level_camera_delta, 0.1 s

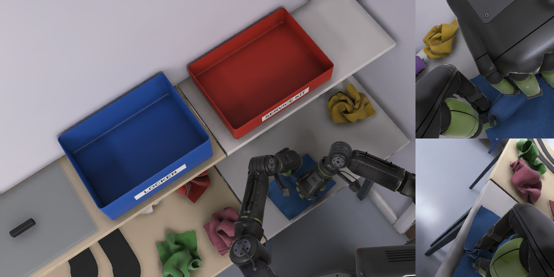R 159 1896 541, 0 100 1, -83 0 -56, 0, tips 15 31 123, 21 47 124, 6 46 125, -13 47 122, -27 49 109. L 97 1896 626, 0 100 -1, -83 0 -55, 0, tips 15 -37 126, 21 -51 126, 6 -52 126, -12 -46 122, -28 -49 110. Base. Camera 1932, -9 92 37, 100 10 0

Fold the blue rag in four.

R500480499500500500500t504532487i498482491m499492495r500501500l500500500 L500479500t505460480i497522490m499512494r500499500l500500500 B500500500
